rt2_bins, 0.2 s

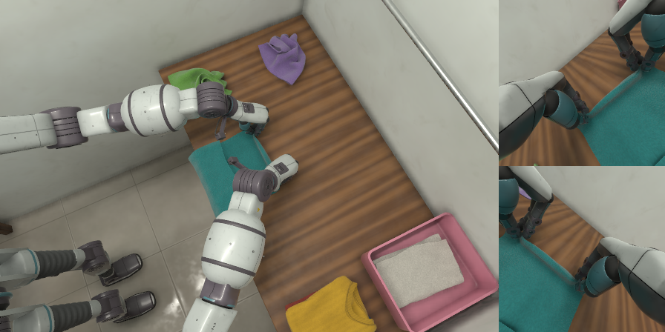R 798 2 49, 5 0 -100, 98 19 5, 0, tips 22 43 154, 31 63 155, 5 61 155. L 795 188 49, 4 0 -100, -98 20 -4, 0, tips 23 -46 154, 31 -63 155, 5 -59 154. Base. Camera 562 -269 1148, 14 30 -94, 90 -43 0

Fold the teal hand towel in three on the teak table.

0 121 128 140 130 123 130 255 128 128 128 128 128 128 128 128 128 122 128 140 127 122 128 255 128 128 128 128 128 128 128 128 128 128 128 128
